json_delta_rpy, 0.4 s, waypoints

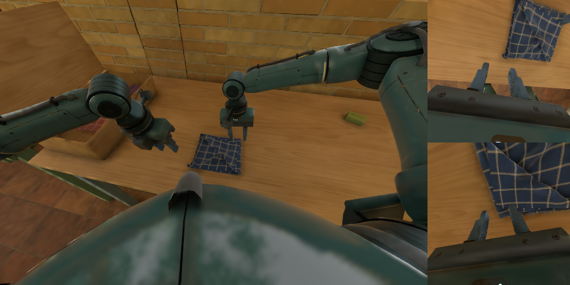R 445 -153 69, -10 -15 -98, 32 93 -17, 41. L 377 93 140, 13 -23 -96, -37 -91 17, 39. Base. Head -8 52. Camera 103 -11 492, 61 -9 -79, -14 -99 0

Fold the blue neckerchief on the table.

{"right": {"position": {"x": -5.2, "y": -2.7, "z": -42.6}, "rotation": {"roll": -8.4, "pitch": 0.8, "yaw": 0.0}}, "left": {"position": {"x": 0.1, "y": 0.0, "z": 0.0}}, "base": {"forward": 0.0, "left": 0.1, "turn_left": 0.0}}
